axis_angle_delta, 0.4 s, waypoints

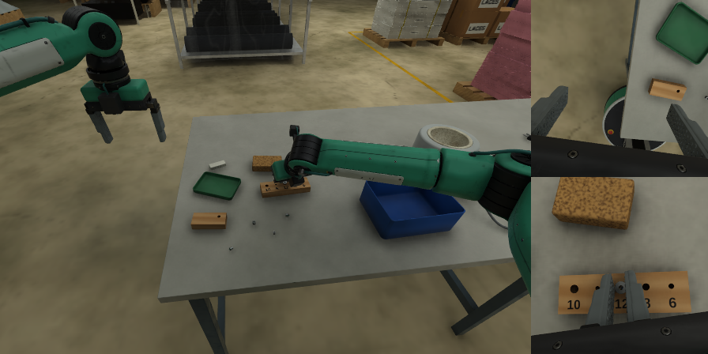R 707 -89 892, 53 13 -84, 25 -97 0, 13. L 640 269 1096, 0 0 -100, 0 -100 0, 110. Camera 140 -3 1411, 74 -3 -67, -5 -100 0

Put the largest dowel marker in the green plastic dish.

right position: 0.0 0.0 2.4; rotation: -0.99 -0.10 -0.04 0.1; gripper: 0.9
left position: 0.0 0.0 0.0; rotation: 0.25 -0.97 0.02 0.1
